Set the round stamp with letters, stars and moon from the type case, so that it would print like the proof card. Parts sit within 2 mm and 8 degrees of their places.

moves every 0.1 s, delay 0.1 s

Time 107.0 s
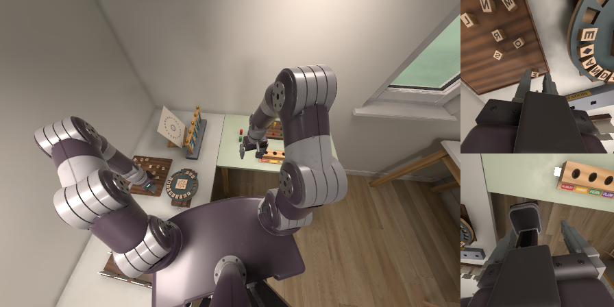C559 R525662344500600499597500522094e531545309 L396697315501600500579499438027e406571302

L499500498
hold
hold
L500508499
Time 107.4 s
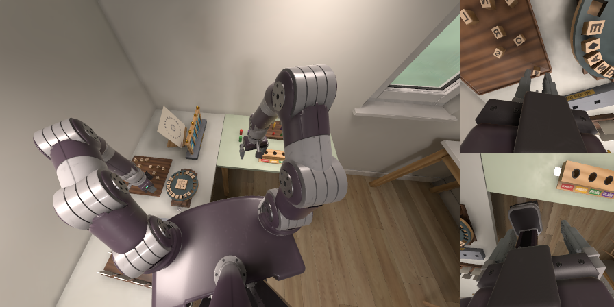C558 R525662344500600499597500522094e531545309 L395698315500600500578500438027e404572302

L500517499500501500500
L500520499
L501516500
L501510500
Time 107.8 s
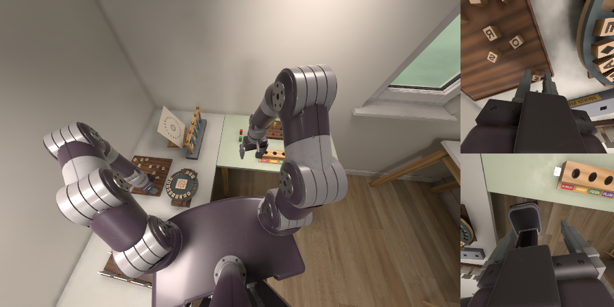C558 R525662344500600499597500522094e531545309 L395704314500600500578500437027e403577303

L501505499
hold
hold
L500499500500500500473
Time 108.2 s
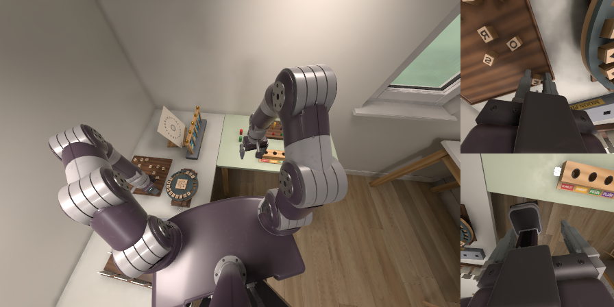C558 R525662344500600499597500522094e531545309 L395707314500600500578500437027e402580304

hold
hold
L501499499
L501498499
L501491499
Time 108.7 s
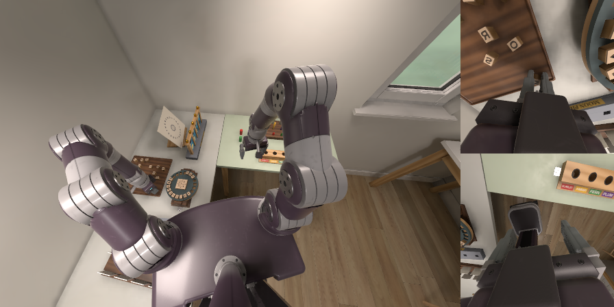C558 R525662344500600499597500522094e531545309 L395707315500600500578500437016e402580304

L502483500
L507472502
L513464506
L522461511
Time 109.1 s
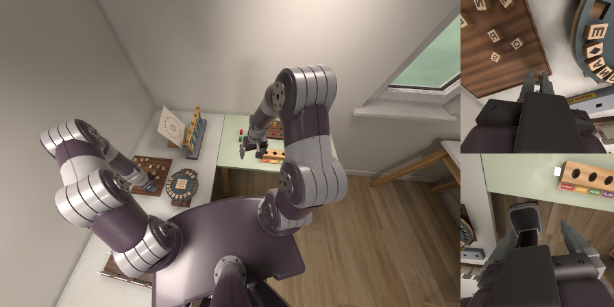C559 R525662344500600499597500522094e531545309 L397698315500600500578500437016e405574303

L529463516500501499500
L535470519500502499500
L538478521
L539493521
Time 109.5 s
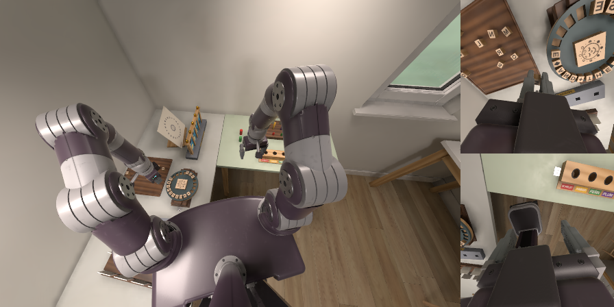C558 R525662344500600499597500522094e531545309 L409684322500600500577500436016e417561302

L536506520500501499500
L528510515
L519508510
L510504504501501500500
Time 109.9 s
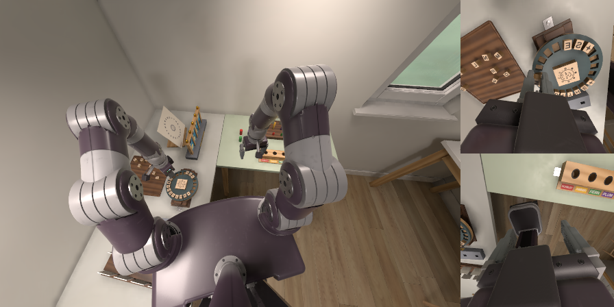C559 R525662344500600499597500522094e531545309 L422686330500600499576499435016e427562307

hold
hold
hold
L500505500
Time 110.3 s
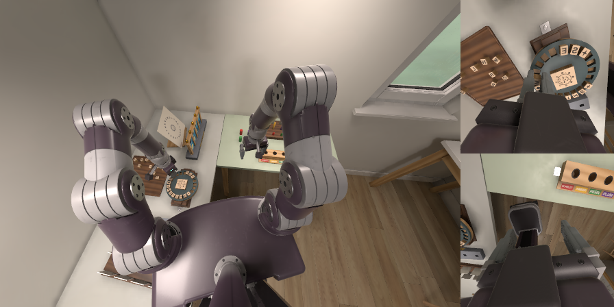C558 R525662344500600499597500522094e531545309 L424687330500600500575500434016e429563309

L500511500
L500511500
L500508500
L500505499
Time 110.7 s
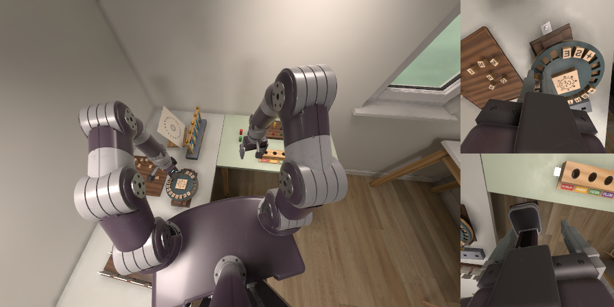C559 R525662344500600499597500522094e531545309 L423691331500600500575500434016e428566310

L500504499
L500505499
L500506499
L500503499
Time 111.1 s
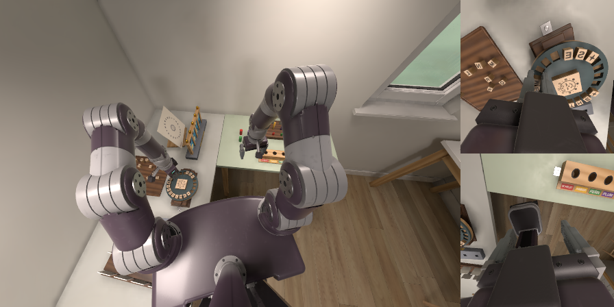C558 R525662344500600499597500522094e531545309 L423693331500600500575500434016e428568312

hold
hold
L500500499500499500510
hold
hold
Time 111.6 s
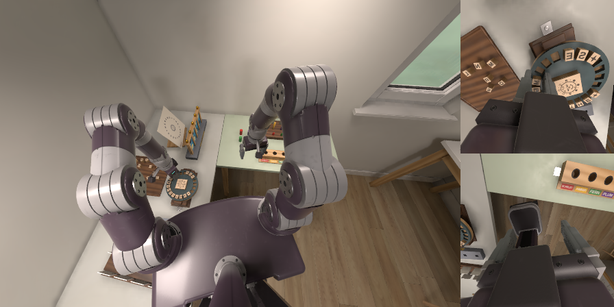C558 R525662344500600499597500522094e531545309 L423694330500600500576500435026e428569312

hold
L500495499
L500488500
L491482504501493500500
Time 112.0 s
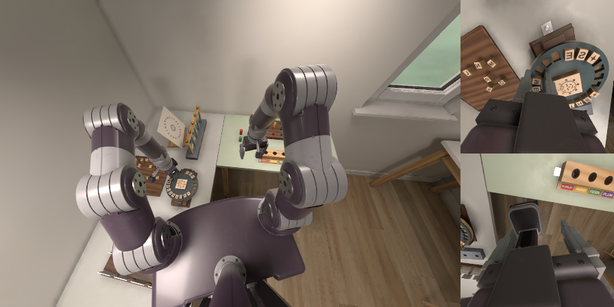C559 R525662344500600499597500522094e531545309 L423693330500600500576500435026e428568312

L477480509501482500500
L461483516502473500500
L449490522504468501500
L444496524505466501500
